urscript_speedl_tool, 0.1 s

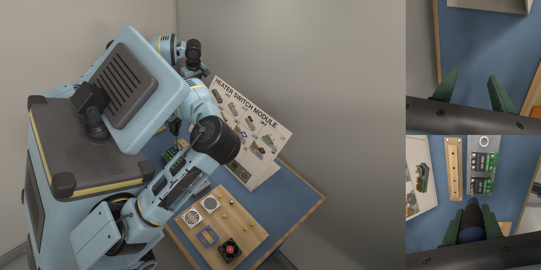R -77 776 691, -5 100 4, -58 0 -82, 29. L -16 847 1014, 1 100 0, -85 1 -52, 51. Base. Camera 973, 3 76 64, 100 -4 0

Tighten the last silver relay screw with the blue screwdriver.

speedl(in_tool([-0.005, -0.002, -0.070, 0.00, 0.00, 0.00]), a=5) # right
rq_move(255) # right
speedl(in_tool([0.000, 0.000, 0.000, 0.00, 0.00, 0.00]), a=5) # left
rq_move(138) # left
set_base([0.000, 0.000, 0.00])
